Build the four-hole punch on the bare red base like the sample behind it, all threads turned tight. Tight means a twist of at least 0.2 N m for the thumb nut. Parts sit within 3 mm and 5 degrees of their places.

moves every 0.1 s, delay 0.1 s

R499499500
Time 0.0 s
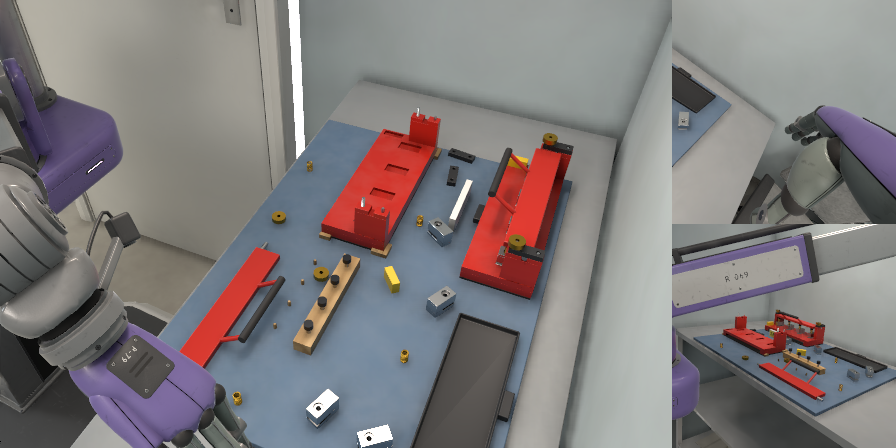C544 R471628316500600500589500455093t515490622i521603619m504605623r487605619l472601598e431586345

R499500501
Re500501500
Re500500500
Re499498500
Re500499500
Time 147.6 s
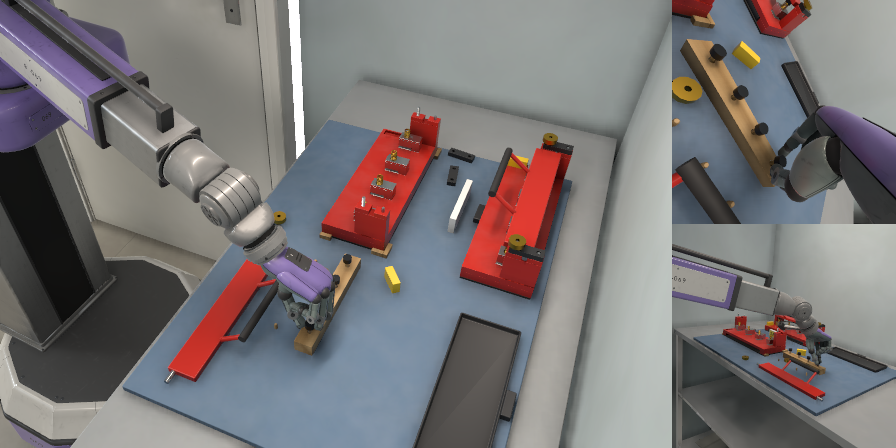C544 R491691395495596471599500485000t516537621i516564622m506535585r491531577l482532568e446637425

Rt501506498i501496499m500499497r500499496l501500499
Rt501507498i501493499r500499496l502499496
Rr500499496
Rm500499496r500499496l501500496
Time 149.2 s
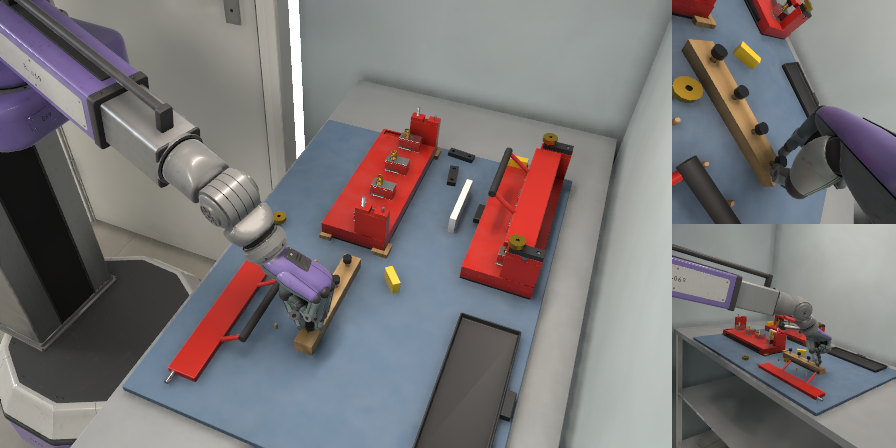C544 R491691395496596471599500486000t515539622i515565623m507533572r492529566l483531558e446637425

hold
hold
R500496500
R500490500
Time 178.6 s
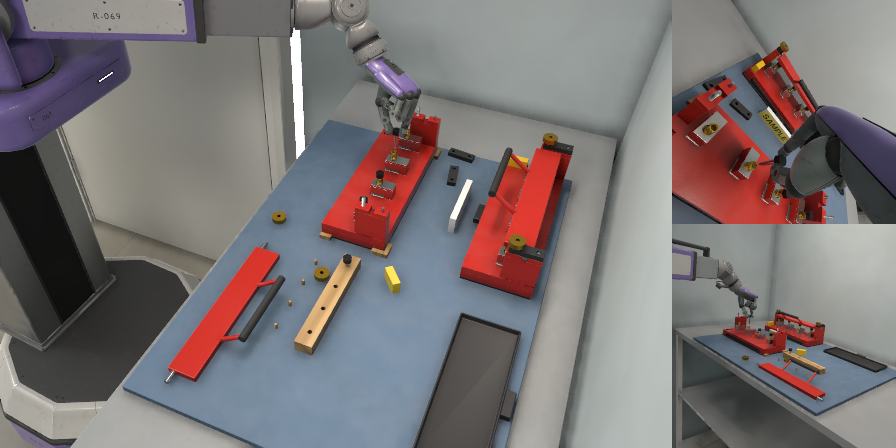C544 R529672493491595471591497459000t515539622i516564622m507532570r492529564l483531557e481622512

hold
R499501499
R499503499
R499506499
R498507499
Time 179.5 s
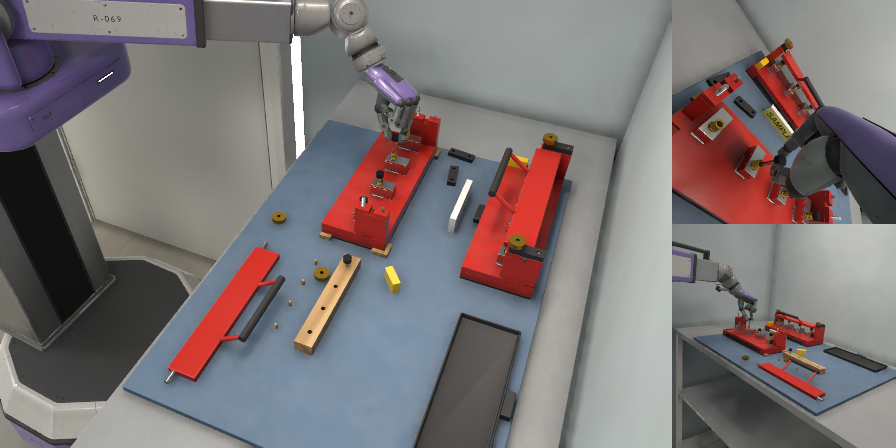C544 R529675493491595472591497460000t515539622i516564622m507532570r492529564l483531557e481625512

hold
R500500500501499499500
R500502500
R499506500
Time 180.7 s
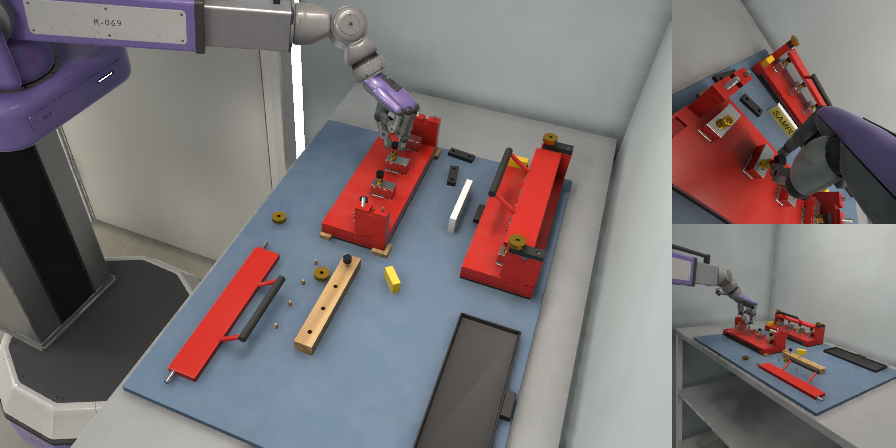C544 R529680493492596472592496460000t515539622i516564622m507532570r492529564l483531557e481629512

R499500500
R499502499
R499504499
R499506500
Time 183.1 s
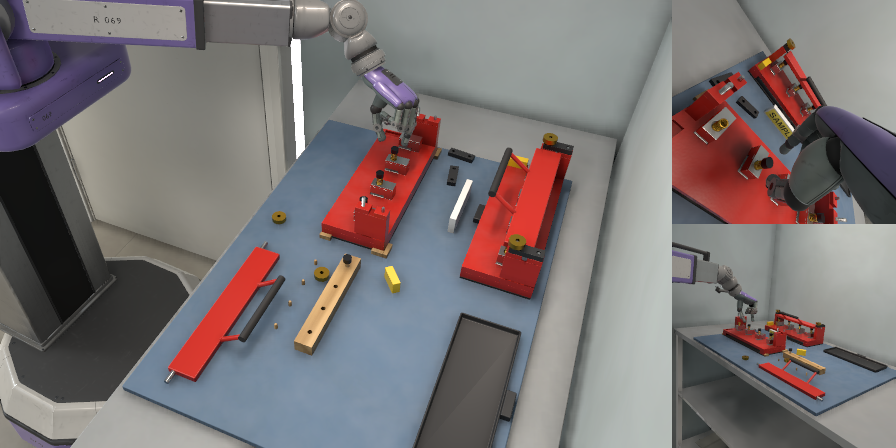C544 R529677493492596472592496460013t515525622i515570623m507535585r491530575l482532566e481626512

R498493497t500503500i500498500
R495487490i500498500
R491480479501500499500t500502500
R487478466502499499500t502515495i502486497m500499498r500499497l501500498
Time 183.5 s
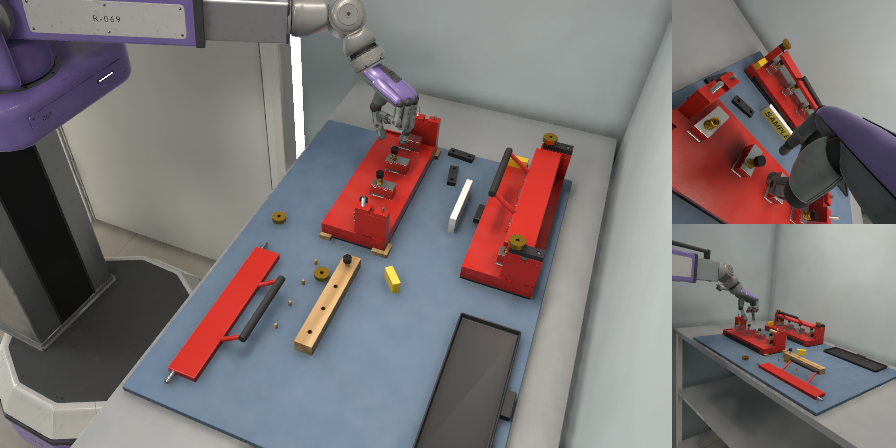C544 R528674491492596472592496460009t515528622i515569623m506536586r491531578l482532570e480624511

R483482457503498500500t500499500i500499500m500500501r500500499l500500501
R480488450503498500500t501506498i501495499m500500499l501500500
R479493447504498499500t501513495i502487496m500499497r500499496l501500498
R478497446504498499500t499495502i499505501m500501501r500500501l500500501
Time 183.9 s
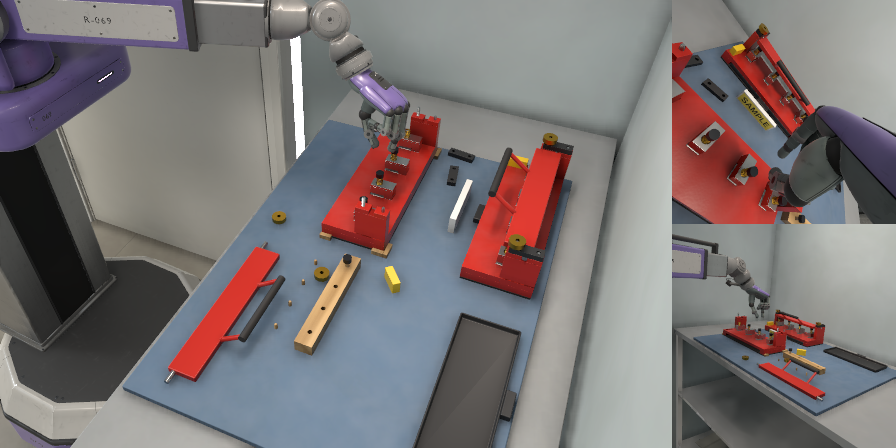C544 R521667473493597476593497462000t516534620i516562622m506536586r491531578l482532569e473618495

R478499445503498499500t499498501i499503501m500500501r500499500l500500501
R479500446503498500500t499487504i498511502m500501503r500500502l500501502
R479502447503498500500l500501502
R481508450503498500500
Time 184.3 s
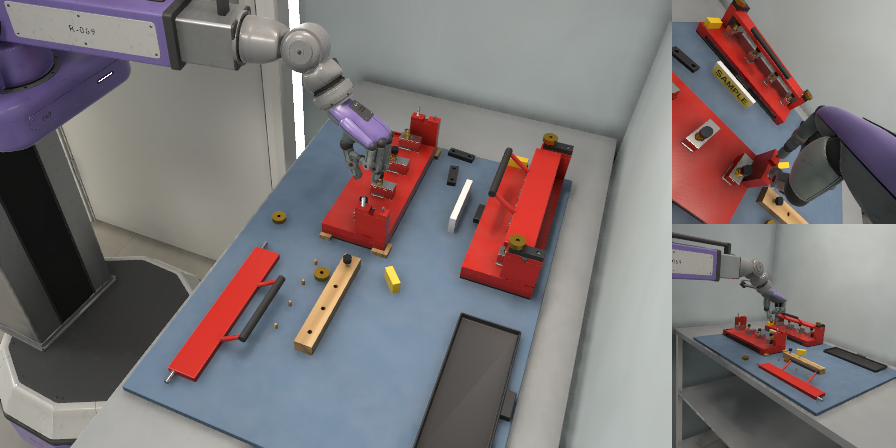C544 R513667451494598482594499465004t515531621i515565622m507536587r491531578l482532570e465617475

R482518456502499499500
R485528464502499499500
R488534471502499500500
R492530480
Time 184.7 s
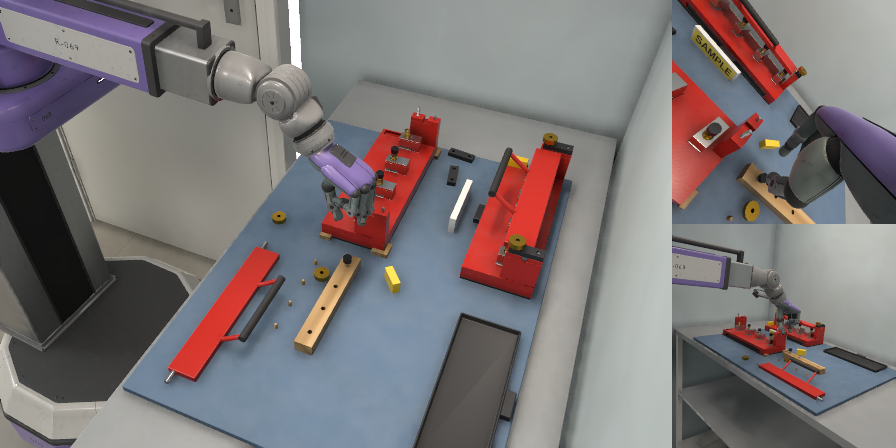C544 R507674435496599485594499467009t515527622i515567623m507536587r491531579l482532571e459622458

R495521489
R497511495
hold
hold
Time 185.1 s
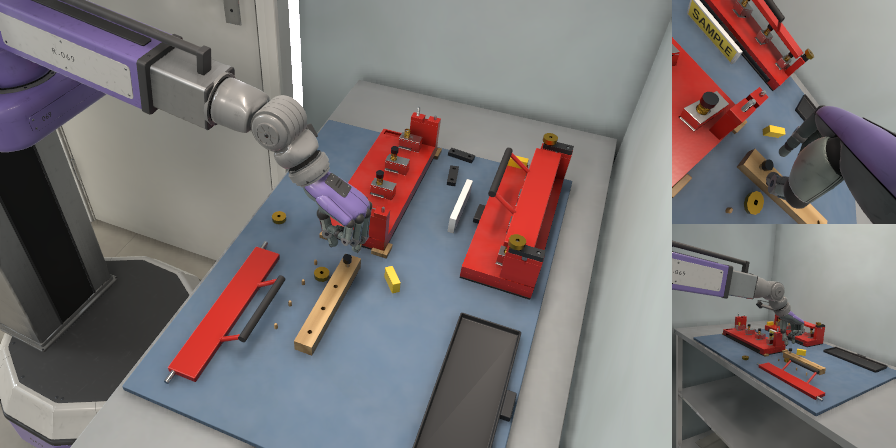C544 R505684429495599486595500468009t515527622i515567623m507536587r491531579l482532571e458630452

hold
hold
R499502499
R500507498
R500513498
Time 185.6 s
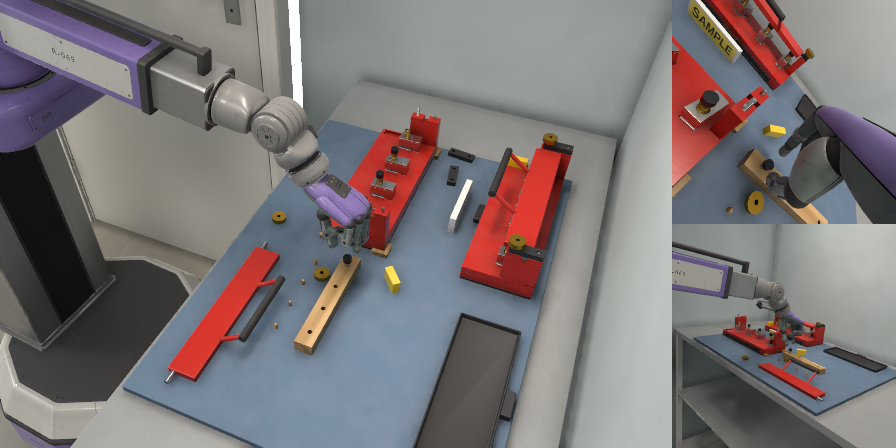C544 R505685429495599486595500468009t515527622i515567623m507536587r491531579l482532571e458630452

R500516499
R500514499
R500509499
R499504500
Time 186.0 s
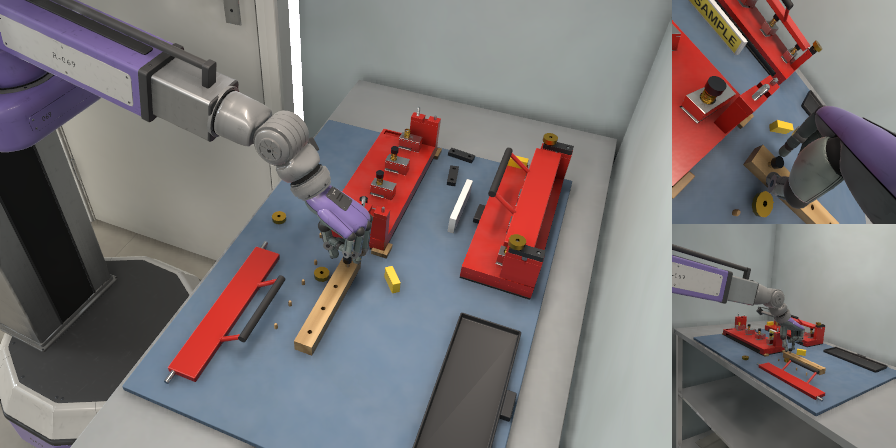C544 R506691429495599486595500468009t515527622i515567623m507536587r491531579l482532571e458635452

hold
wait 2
R499499500500499500500t500504500
Rt500506500i500499500
hold
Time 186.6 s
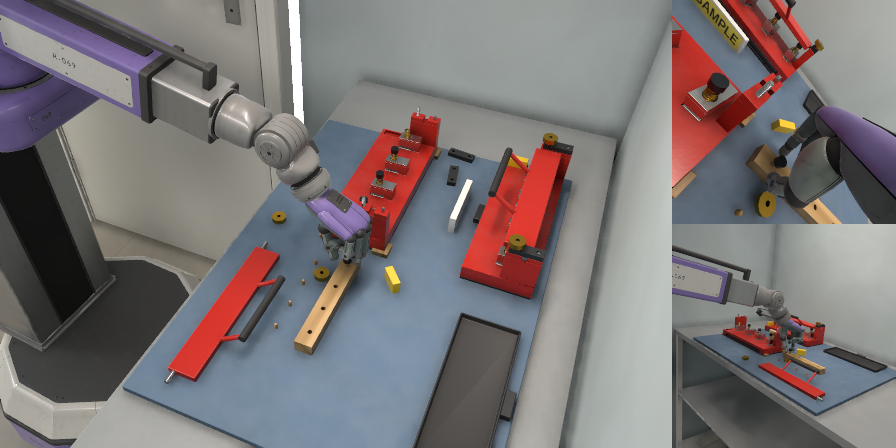C544 R506691429495599486595500468008t515528622i515567623m507536587r491531579l482532571e458636452

Rt500505500
Rt500504500i500499500
Rt500504500i500499500
Rt500504500i500498500
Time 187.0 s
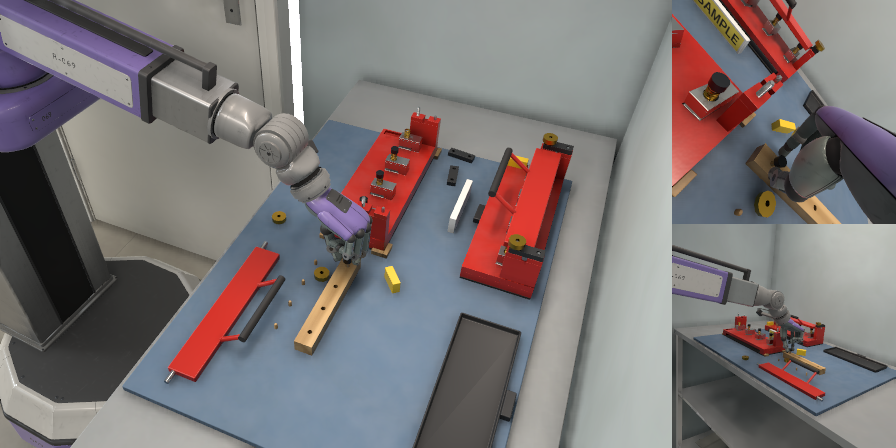C544 R506691429495599486595500468001t515535622i515566623m507536587r491531579l482532571e458636452

Rt499504500
Rt500504500i501497500
Rt500503498m500500499r500500499l501500500
Rt501507497i501493499m500498496r500499496l501499497
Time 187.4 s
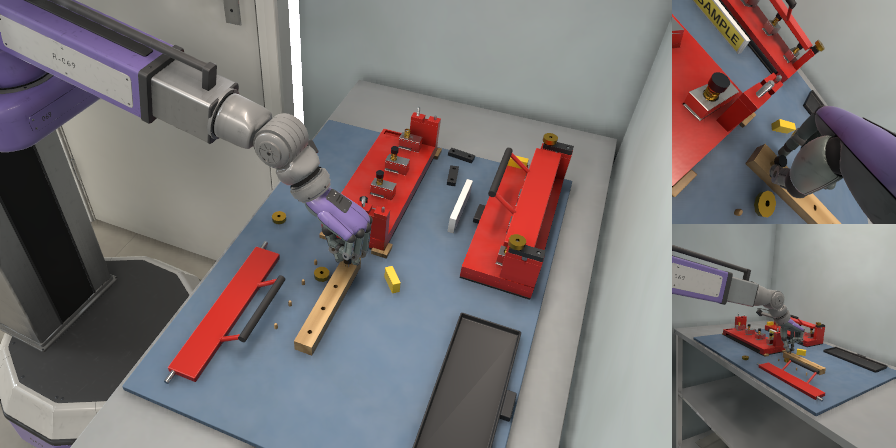C544 R506691429495599486595500468000t515538623i515565623m507536587r491531579l482532571e458636452

Rt501508496i500493499l502499496
R499499499500501500500t501510496i501491498m500498496r500499496
Rt501510497m500498496r500499496l502500496
Rm500498496r500499496l501499496
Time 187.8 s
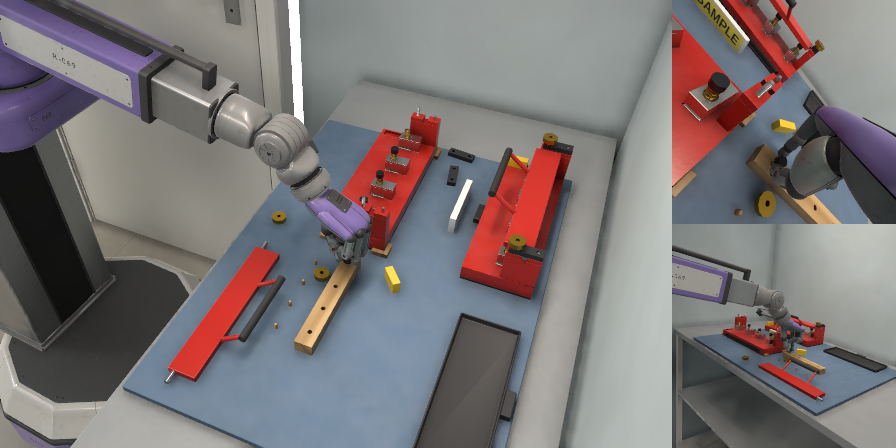C544 R506691429495599486595500468000t515538621i515564622m506535584r492530575l483531567e458636452

Rm500498496r500499496l501499496
Rm500499496r500499496l501499496
R499497500m500499496r500499496l501500496
R499493500m500499496r500499496
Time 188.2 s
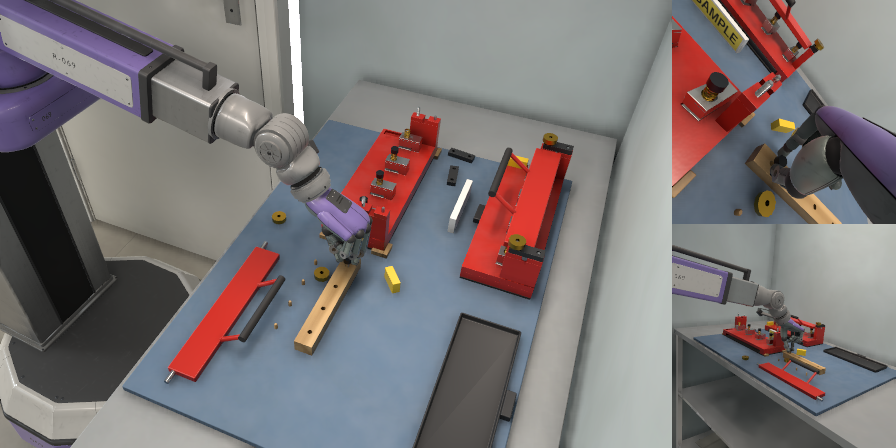C544 R506691429495599486595500468000t515538622i516564622m506533581r492529571l484530562e458636452

R499485500m500499496r500499496l500500498
R499477500m500499496r500500496l500500498
R501470503m501499496
R502465507m501499496r500500497l500501499
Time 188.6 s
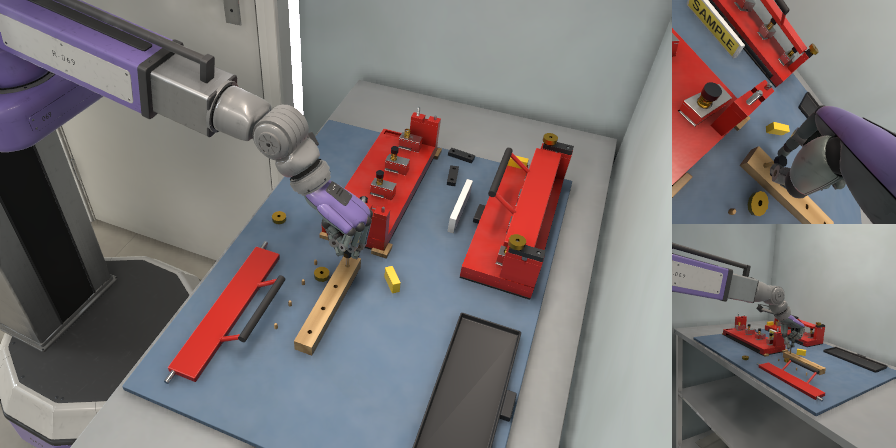C544 R506686429495599486595500468000t515539622i516564622m506533576r492528567l483530558e458632452

R505459515
R508454523500501499500t502509497m500500497r500501498
R511454531
R513458535500501499500
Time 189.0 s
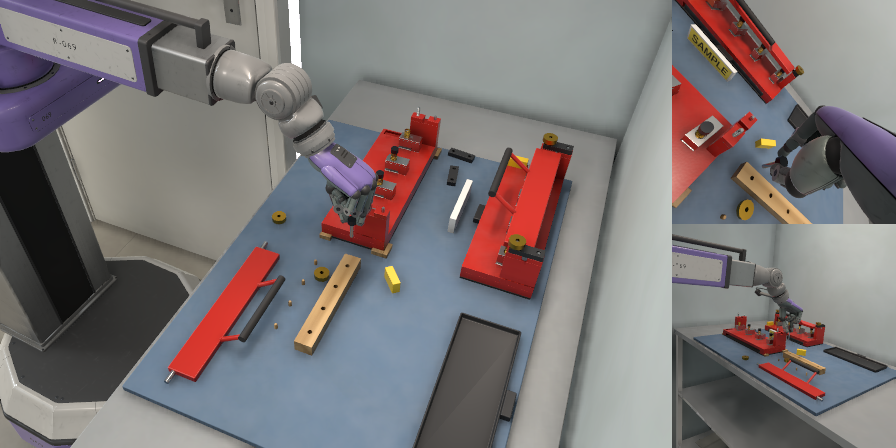C544 R508670435495599485594500467000t515539622i516564622m507532573r492528565l483531556e459619457

R516468541m500500498r500500498
R518481547500502500500
R520491553500502500500
R521497555500502499500
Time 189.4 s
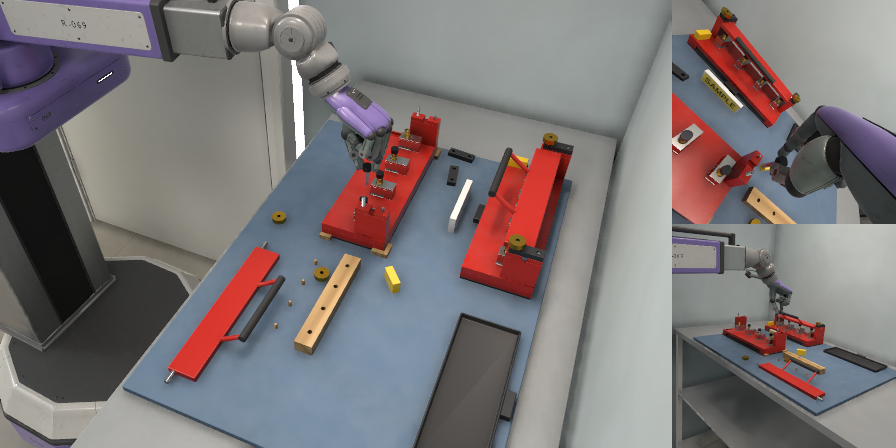C544 R514657451496599485594499465000t516539622i516564622m507532570r492529564l483531556e465608471

R521499557
R521499556500501499500
R521501555500502499500
R520505555
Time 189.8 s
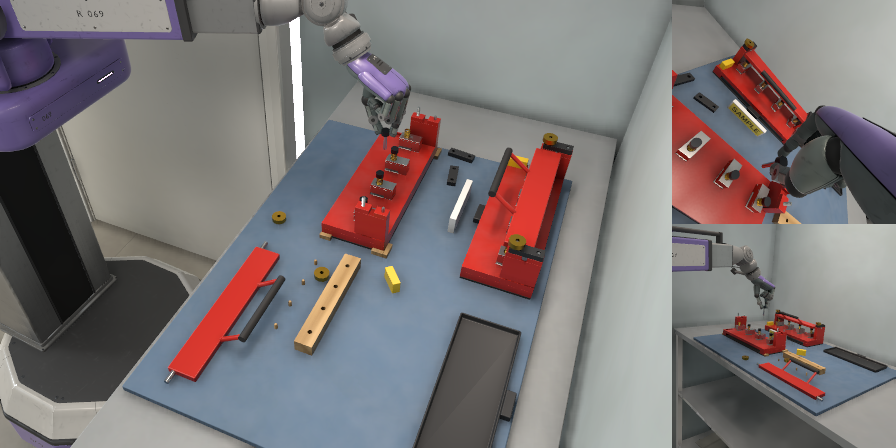C544 R523656474496599485593498463000t516539622i516564622m507532570r492528564l483531556e473608491

R519512553501502499500
R519520550
R518525547500501499500
R516526542500501499500
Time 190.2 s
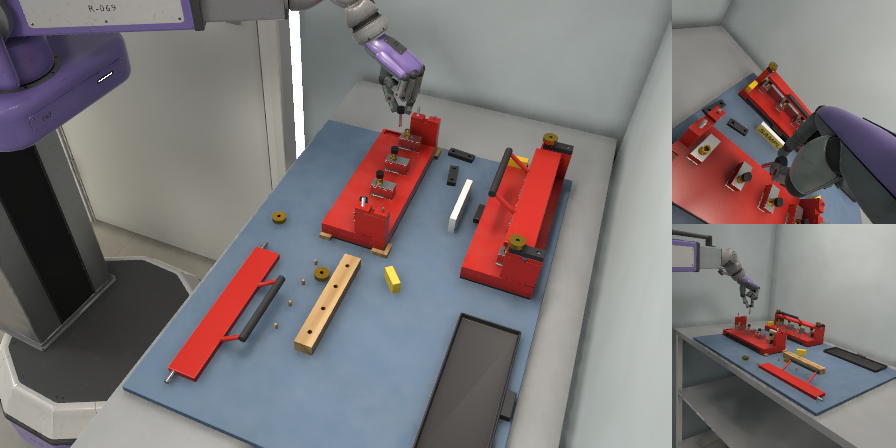C544 R531661497496599485592497460000t516539622i516564622m507532570r492528564l483531556e481612510

R511522532
R506515519
R502508508
Rt500506498i500495499m500500501r499501499l501500502
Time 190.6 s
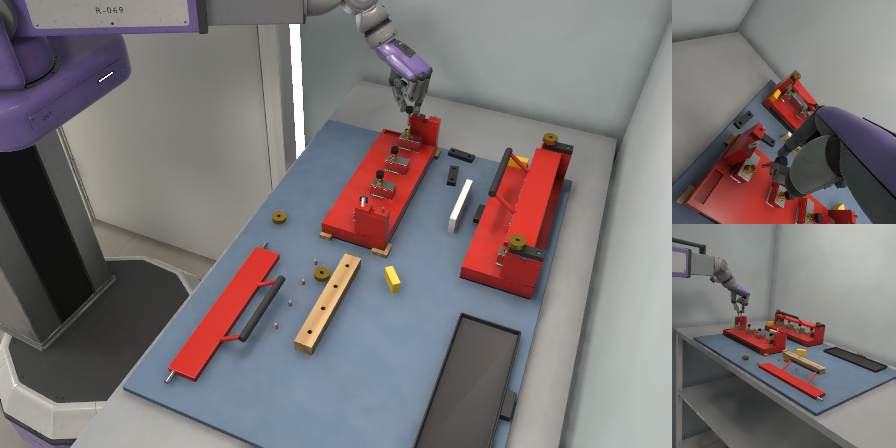C544 R537671510497599484591496460000t516539622i516564622m507532570r492528564l483531556e486620522

Rt500504498i500497499m500500504r499501501l501500504
R499499499m500501505r499501503l500500505
Rm499501505r500501503l500500505
Ri500495500m499501504r500500502l500500504
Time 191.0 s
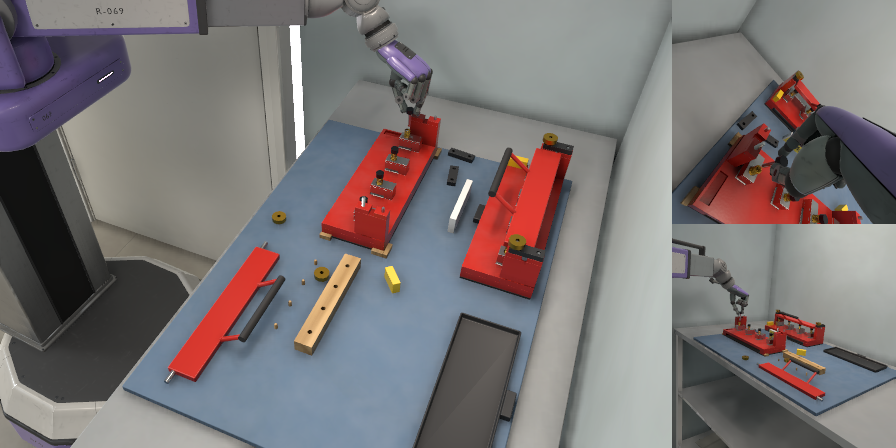C544 R537672511497599485591496460000t516539622i515565622m507533573r492529566l483531559e487621522

R499501500500500501500
R499504500501500502500
R499507500
R499508499
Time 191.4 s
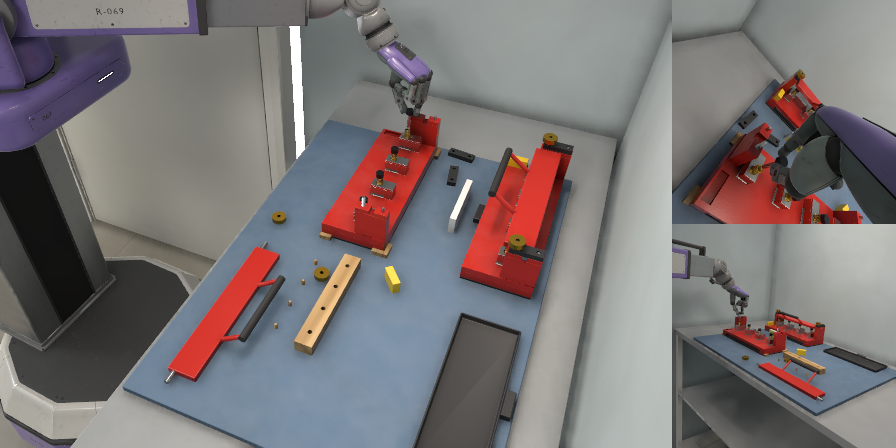C544 R537673511496599485592498460000t516539622i515564622m506534577r492529569l482531562e487622522

R499505499
hold
hold
R499500500500500501500
R499502501
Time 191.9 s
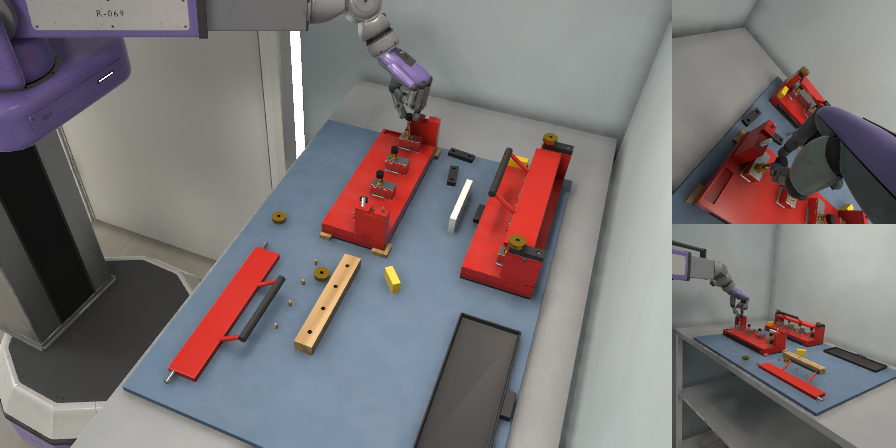C544 R537675511495599486591498460000t516539622i515564622m506534577r492529569l482531562e487623522

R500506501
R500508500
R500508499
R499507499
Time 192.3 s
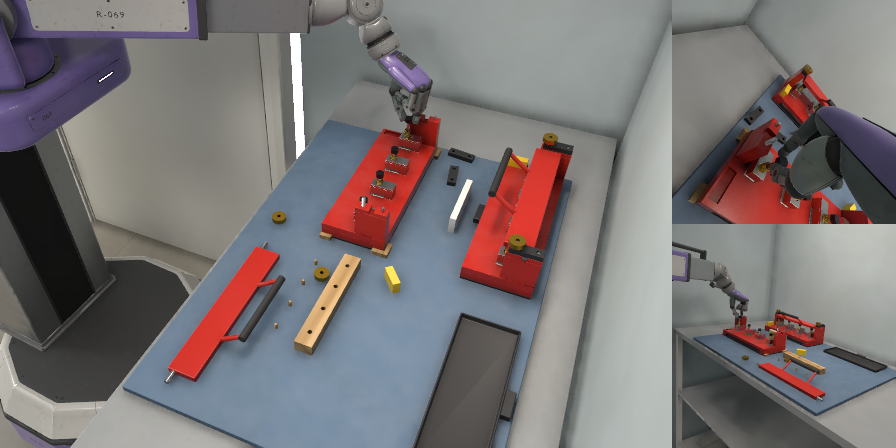C544 R537678511494599485591499460000t516539622i515564622m506534577r492529569l482531562e488625522

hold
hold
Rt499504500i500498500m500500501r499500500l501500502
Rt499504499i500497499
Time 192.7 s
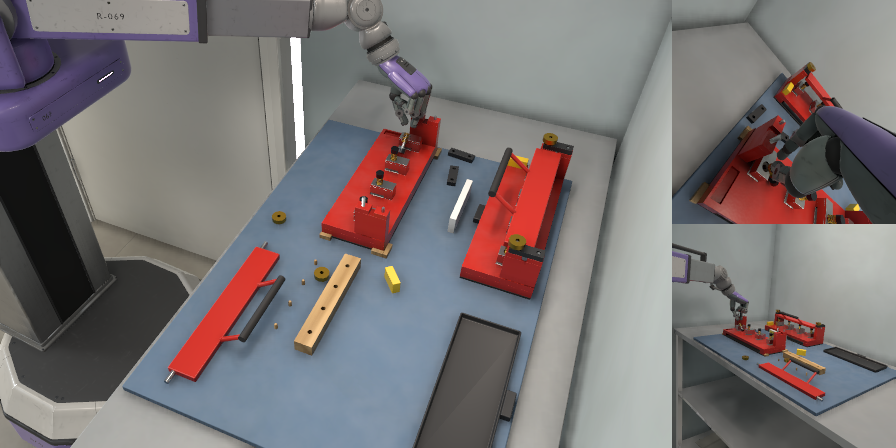C544 R537680511494599485591499460000t516542620i516560622m506534577r492529569l482531562e488627522

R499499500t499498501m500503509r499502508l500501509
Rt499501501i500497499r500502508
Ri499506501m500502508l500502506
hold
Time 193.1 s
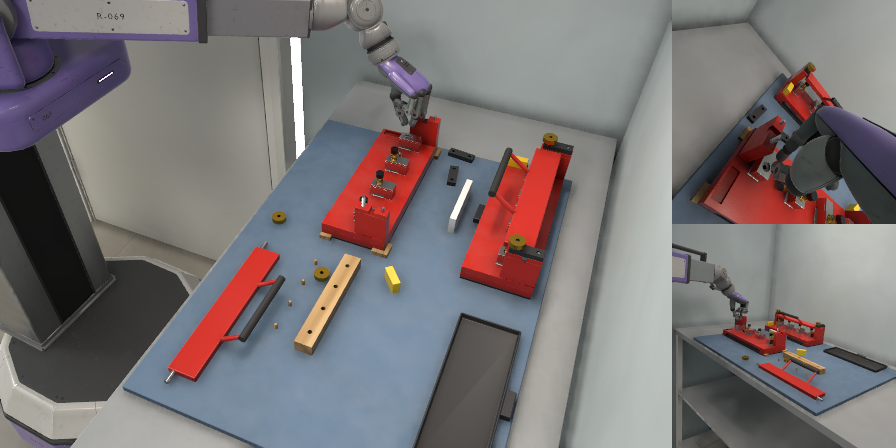C544 R537680511494599485591499460000t516541622i517557621m506535582r491531577l482531568e488627522

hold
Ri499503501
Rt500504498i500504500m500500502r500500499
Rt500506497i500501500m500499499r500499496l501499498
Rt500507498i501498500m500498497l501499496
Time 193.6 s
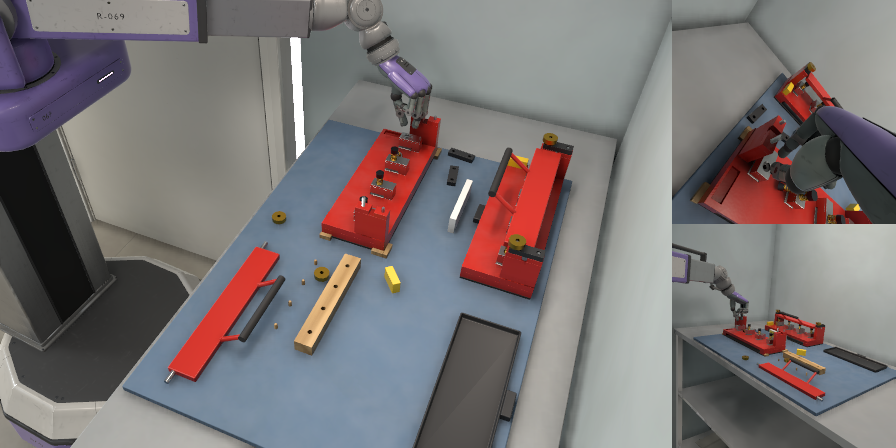C544 R537680511494599485591499460000t516542622i515566623m506536585r492532578l482532570e488627522

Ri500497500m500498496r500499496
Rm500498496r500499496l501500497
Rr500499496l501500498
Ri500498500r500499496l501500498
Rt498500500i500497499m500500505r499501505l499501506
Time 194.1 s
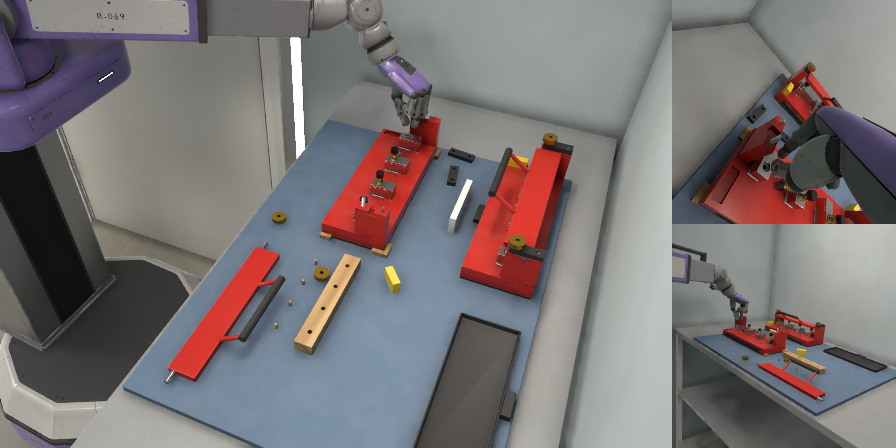C544 R537680511494599485591499460000t517544622i516563622m506536582r492530573l483531565e488627522

R499497498t498489500i500499500r500501503
R498493497499500501500t498486500i499504501r500501503
R496488490495500503500t499486500i499507501m500500502r500501502
R492485480490500505500
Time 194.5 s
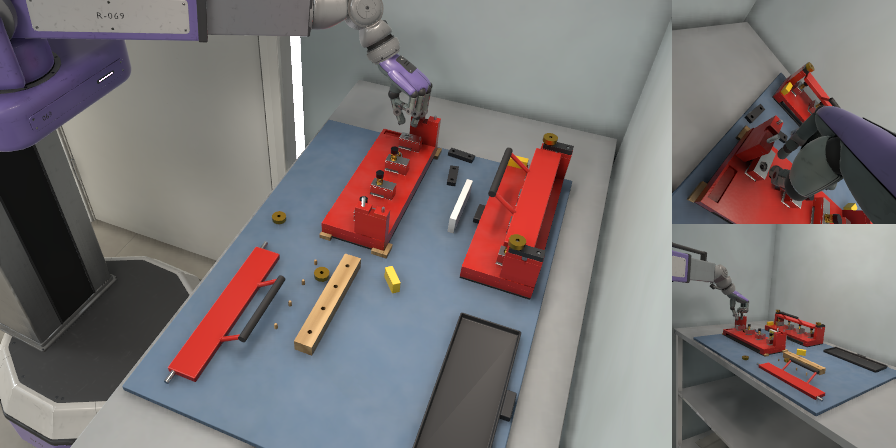C544 R537678511493599484591500460001t515534622i516564622m506536587r492531577l481532570e488626522

R490489471486500506500t500496500
R489499467484500507500l501500500
R490507472486500506500
R493509481491500504500
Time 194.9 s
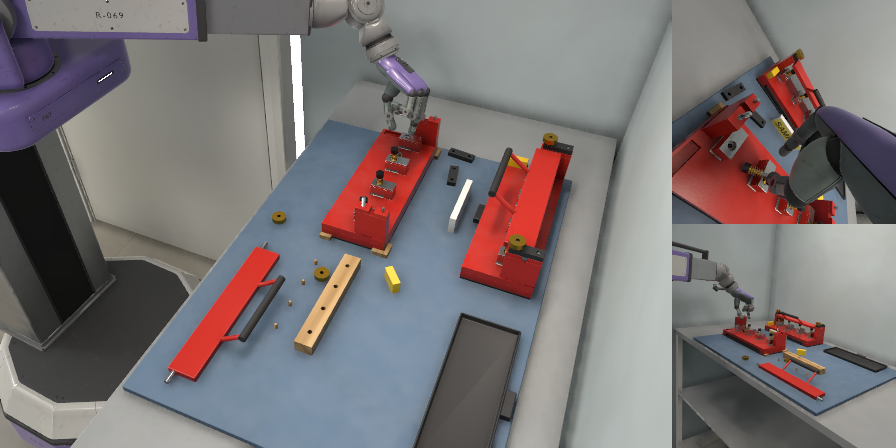C544 R534675500486594468592500460008t515528622i515567623m506536587r491532578l481532571e489625520

R496507491495500502500
hold
hold
hold
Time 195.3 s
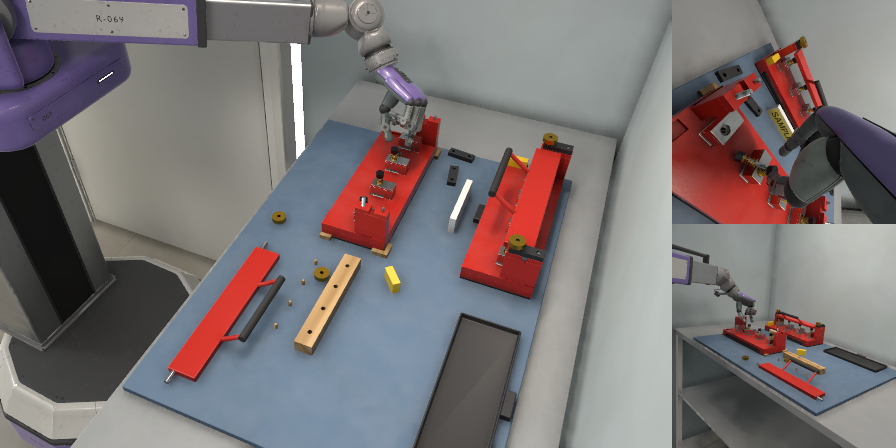C544 R532678495483590460592500460008t515528622i515567623m506536587r491532578l482532570e489629519

R501502504501502501500
R502507508502503503500
R503514511502504504500
R502519511502504504500
R501522507501503503500
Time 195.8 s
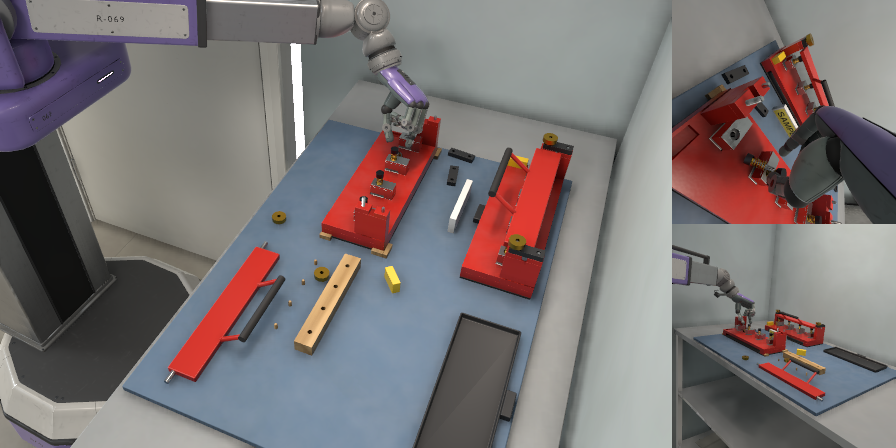C544 R533681498478590462590504456008t515528622i515567623m506536587r491532578l482532570e492631522

R500521503
R499516500
R498510500
R499504499
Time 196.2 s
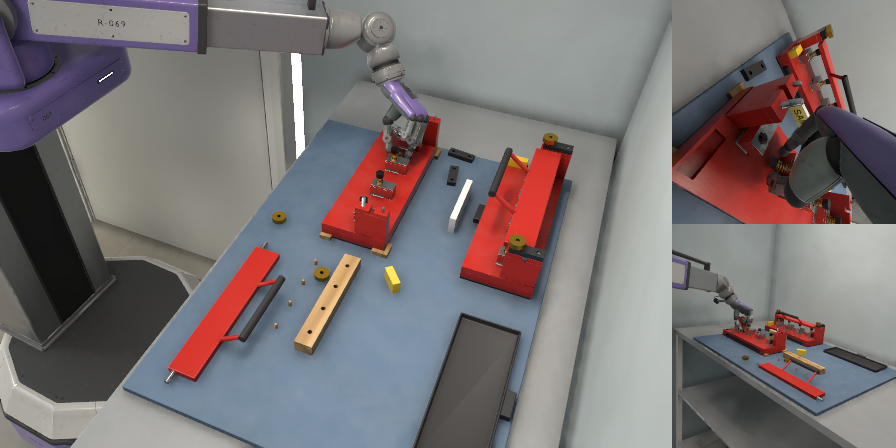C544 R533690500475589463589506454008t515528622i515567623m506536587r491532578l482532570e495637524

hold
hold
hold
hold
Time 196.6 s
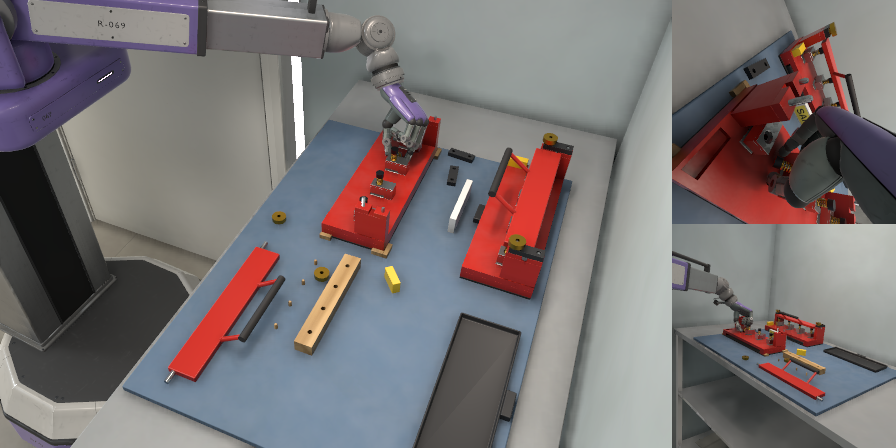C544 R533691500475590463589506454008t515528622i515567623m506536587r491532578l482532570e495638523

Rt500504500i500496500
R499499500t500506500i501495499
Ri501494499
Rt500505500i500497500
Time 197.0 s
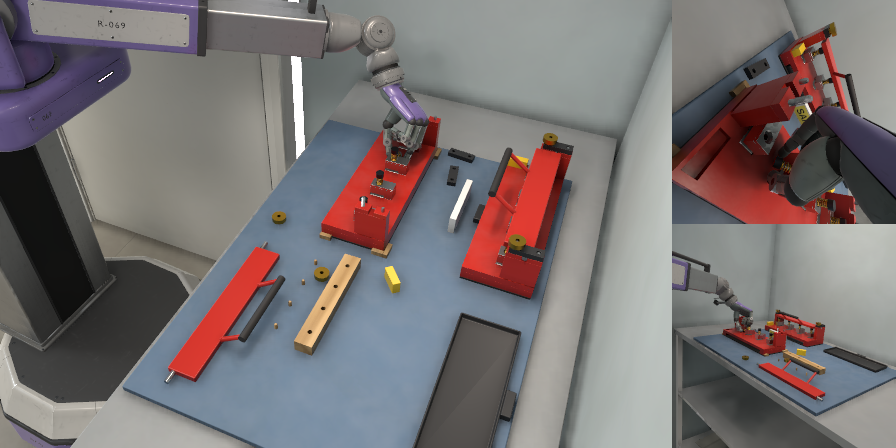C544 R533691500475590463589506454004t515531622i515564622m506536587r491532578l482532570e495638523

Rt500504500i500502501
Rt500500499i499506501
Rt501504498i500500499m500500499r500499498l501500499
Rt501511496i501490498m501498496r500499496l501499497
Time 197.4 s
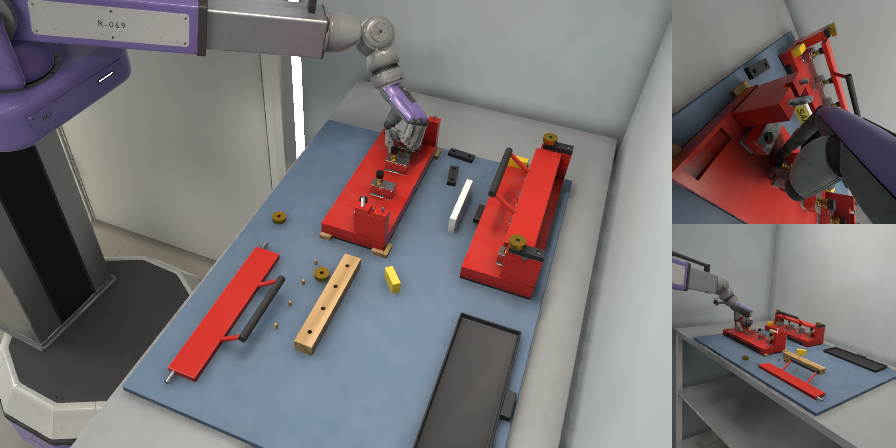C544 R533691500475590463589506454000t515535622i516564623m506536587r491532578l482532570e495638524

Rt501513496i502487497r500499496l502499496
R499499499500499500500t500509498i501491499m500498496r500499496l502499496
Rm500498496r500499496l502500496
Rt501509497m500498496r500499496l501499496
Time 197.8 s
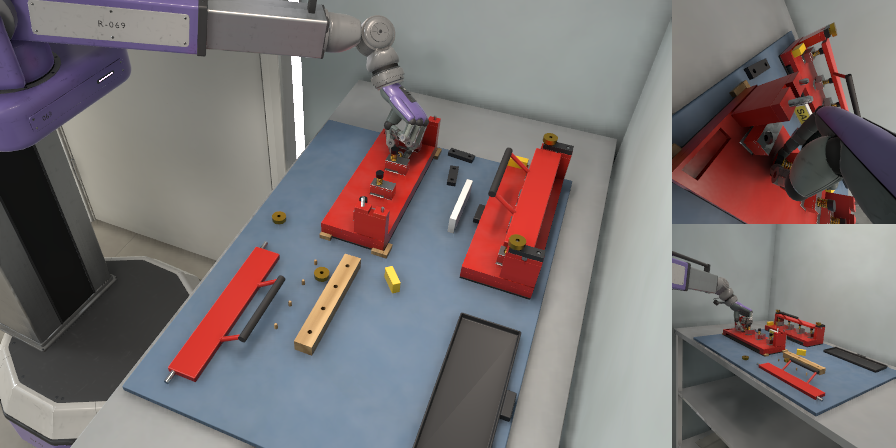C544 R533691500475590463589506455000t515538621i516563622m507534583r492531575l483531566e495638523

Rm500499496r500499496l501499496
Rt501510496i501492498m500499496r500499496l501499496
Rt501511496m500499496r500499496
R499499501i501491498m500499496r500499496l501500498
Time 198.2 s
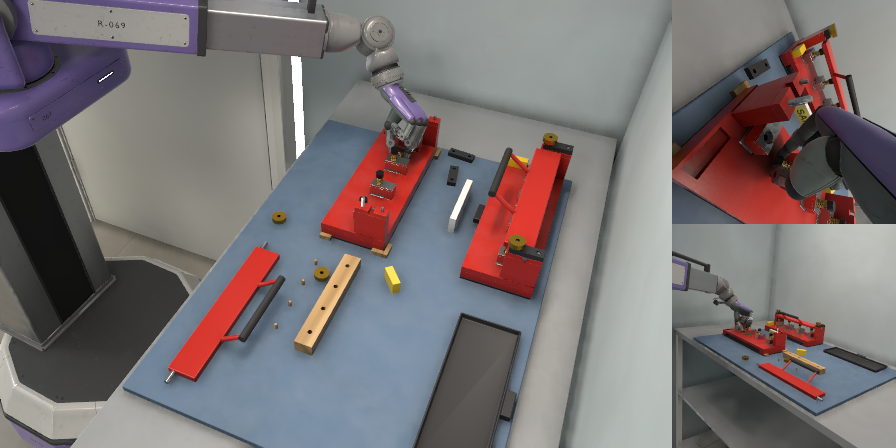C544 R533691500475590463589506455000t515537622i516563622m506533578r492529570l483530561e495638523

R500497503i501490498m500499496r500499496
R501496504m500500496r500500496l500501499
R502496504i502489497l500501499
R501492503m500500497r500500497
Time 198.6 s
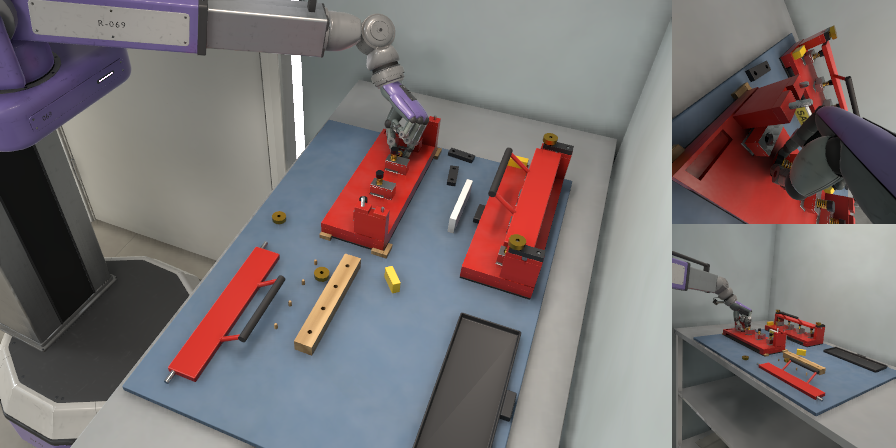C544 R533691501475590463589506455000t515538621i516563622m507532573r492528567l484530558e495638524

R500484502t502511496m500500497r500500497l500501499
R499481500
R499484499
R499483499
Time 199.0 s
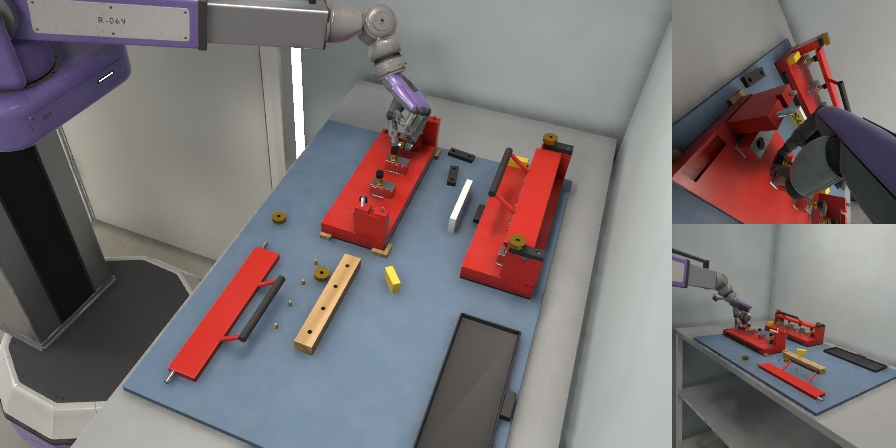C544 R534686502475590463589506455000t516538621i516563622m507532570r492528564l483531556e495634525

R498478498501501500500
R496473491501505499500
R492470479502512498500
R488472467504519498500
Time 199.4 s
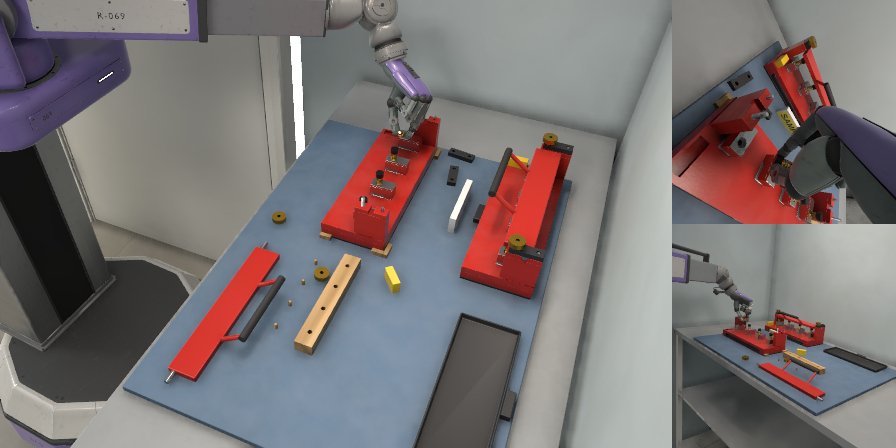C544 R533678501474590465588506453000t516538621i516563622m507532570r492528564l483531556e495627524

R485475457506525497500
R482481450506530495500
R480488446505533494500
R479494444504534494500
